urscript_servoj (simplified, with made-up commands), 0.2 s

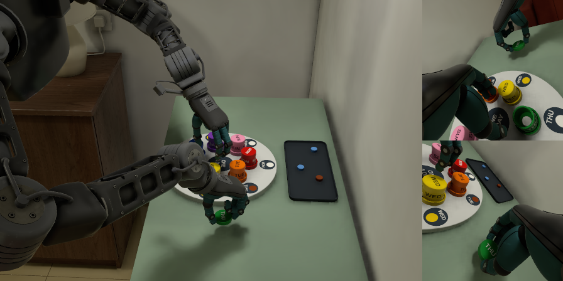R joints 50 59 -82 117 35 -45 42, 461 -168 49, -1 -1 -100, 86 51 -1, 34, tips 15 19 125, 23 68 125, 7 68 125, -10 41 61. L joints 39 43 -71 122 30 -62 36, 415 40 82, 0 -1 -100, -76 65 -1, 60, tips 15 -9 124, 24 -84 126, 6 -84 126, -10 -40 66. Torso joints 476. Base. Camera 493 -952 799, -6 82 -57, 100 7 -1
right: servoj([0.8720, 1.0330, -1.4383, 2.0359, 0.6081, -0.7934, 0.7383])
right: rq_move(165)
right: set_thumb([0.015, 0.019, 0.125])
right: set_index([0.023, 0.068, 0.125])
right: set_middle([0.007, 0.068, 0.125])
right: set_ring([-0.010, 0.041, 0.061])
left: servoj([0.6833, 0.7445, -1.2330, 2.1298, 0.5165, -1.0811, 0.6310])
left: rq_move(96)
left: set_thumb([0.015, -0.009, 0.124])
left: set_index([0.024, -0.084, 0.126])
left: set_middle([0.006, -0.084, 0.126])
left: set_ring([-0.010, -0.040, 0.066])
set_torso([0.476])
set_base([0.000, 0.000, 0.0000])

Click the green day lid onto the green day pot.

right: servoj([0.8788, 1.0377, -1.4348, 2.0455, 0.6180, -0.8011, 0.7353])
right: rq_move(205)
right: set_thumb([0.016, 0.026, 0.124])
right: set_index([0.024, 0.066, 0.125])
right: set_middle([0.007, 0.064, 0.124])
right: set_ring([-0.010, 0.041, 0.060])
left: servoj([0.6777, 0.7578, -1.2225, 2.1396, 0.5095, -1.0897, 0.6510])
left: rq_move(111)
left: set_thumb([0.015, -0.014, 0.124])
left: set_index([0.024, -0.080, 0.125])
left: set_middle([0.006, -0.079, 0.125])
